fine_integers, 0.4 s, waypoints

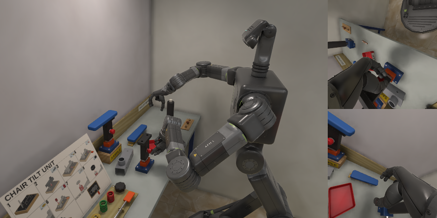R 481 -208 1031, 11 -4 -99, 93 -35 11, 60, tips 15 9 125, 24 84 125, 6 84 126, -10 40 66, -21 39 60. L 422 60 898, 65 25 -72, 23 83 50, 11, tips 15 -34 124, 24 -59 125, 6 -61 127, -10 -40 66, -21 -39 60. Base. Camera 178 989 1604, 19 -88 -43, -97 -22 3
48106,-20828,103105,25067,17318,971,5989,1467,942,12466,2417,8443,12540,631,8420,12551,-972,4012,6581,-2102,3877,6006,42222,6007,89814,5283,23869,5477,1072,1521,-3423,12402,2370,-5879,12511,612,-6110,12681,-963,-4020,6573,-2092,-3920,5953,0,0,0

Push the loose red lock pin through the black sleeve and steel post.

50685,-20254,100901,24220,17415,-830,8264,1463,-309,12467,2418,9717,12543,632,9687,12551,-980,4004,6538,-2159,3965,5920,38714,5227,90713,5157,23784,5493,1142,1526,-3411,12403,2370,-5946,12566,520,-6288,12777,-973,-4002,6496,-2139,-3924,5975,-29,-24,3
